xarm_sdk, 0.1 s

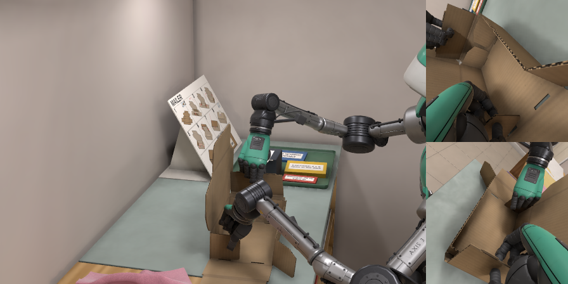R 551 -109 115, 6 -21 -98, 4 98 -21, 0, tips 16 32 109, 20 45 107, 6 47 66, -10 42 56, -22 41 51. L 577 113 34, 43 3 -90, -8 100 0, 0, tips 17 -36 105, 19 -50 107, 6 -45 62, -10 -43 56, -22 -42 51. Base. Camera 241 1416 736, 26 -91 -31, -96 -27 -1
right.set_servo_cartesian([551.0, -108.7, 114.9, -168.1, 3.7, 178.6])
right.set_gripper_position(0)
right.move_thumb(16.4, 32.1, 108.9)
right.move_index(20.2, 45.4, 106.7)
right.move_middle(6.1, 47.2, 65.5)
right.move_ring(-10.0, 41.8, 56.3)
right.move_little(-21.7, 41.3, 51.4)
left.set_servo_cartesian([576.9, 112.8, 34.5, 179.9, 25.8, -175.6])
left.set_gripper_position(0)
left.move_thumb(17.3, -36.0, 105.2)
left.move_index(19.4, -50.4, 106.8)
left.move_middle(6.4, -44.7, 62.5)
left.move_ring(-10.3, -42.7, 56.0)
left.move_little(-21.9, -41.7, 50.6)
base.move(0.0, 0.0, 0.0)

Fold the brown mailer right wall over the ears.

right.set_servo_cartesian([553.1, -108.5, 107.8, -168.7, 3.2, 178.6])
right.set_gripper_position(181)
right.move_thumb(17.4, 15.0, 123.0)
right.move_index(18.7, 75.2, 126.4)
right.move_middle(4.6, 61.1, 107.4)
right.move_ring(-10.0, 41.2, 60.4)
right.move_little(-21.6, 41.6, 52.4)
left.set_servo_cartesian([578.1, 112.7, 21.2, 179.6, 25.0, -176.0])
left.move_thumb(20.8, -57.5, 92.0)
left.move_index(23.7, -32.4, 93.3)
left.move_middle(6.4, -44.7, 62.6)
left.move_ring(-10.4, -42.9, 56.0)
left.move_little(-21.5, -41.7, 50.5)
